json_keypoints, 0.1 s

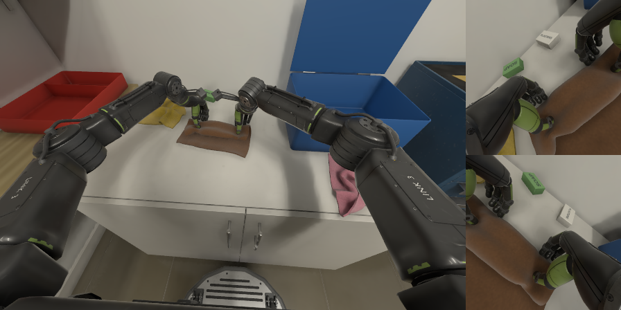R 650 10 26, -9 10 -99, 100 5 -8, 36, tips 15 21 124, 21 73 125, 4 72 125, -13 73 121, -27 76 109. L 674 161 29, -8 -8 -99, -95 32 5, 36, tips 15 -21 125, 21 -72 125, 4 -72 125, -13 -73 122, -28 -75 109. Base. Head 3 49. Camera 100 5 484, 66 3 -75, 5 -100 0
{"right": {"points": [660.6, -1.6, 144.6, 622.3, 9.0, 27.9, 678.2, 11.6, 23.3], "thumb": [15.0, 21.3, 124.4], "index": [21.2, 72.5, 125.2], "middle": [4.2, 72.3, 125.1], "ring": [-12.6, 73.3, 121.3], "little": [-27.0, 75.6, 109.3]}, "left": {"points": [683.6, 171.0, 147.9, 647.2, 170.3, 30.2, 699.9, 152.5, 27.2], "thumb": [15.1, -21.4, 124.6], "index": [20.8, -72.1, 125.0], "middle": [3.9, -72.3, 124.9], "ring": [-12.7, -72.6, 121.7], "little": [-28.0, -75.4, 109.3]}, "base": [0.0, 0.0, 0.000], "head": [0.049, 0.850]}

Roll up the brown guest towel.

{"right": {"points": [659.5, -0.8, 141.4, 622.8, 9.7, 24.6, 675.9, 12.2, 20.3], "thumb": [15.4, 25.8, 123.8], "index": [21.2, 70.1, 124.8], "middle": [4.2, 70.7, 124.6], "ring": [-12.6, 67.8, 121.3], "little": [-28.0, 70.1, 109.3]}, "left": {"points": [683.0, 171.3, 143.7, 647.5, 170.4, 25.9, 698.5, 153.2, 23.0], "thumb": [14.6, -25.4, 124.0], "index": [20.8, -71.1, 125.0], "middle": [3.9, -71.2, 124.9], "ring": [-12.7, -68.6, 121.7], "little": [-27.0, -70.4, 109.3]}, "base": [0.0, -0.1, 0.000], "head": [0.048, 0.850]}
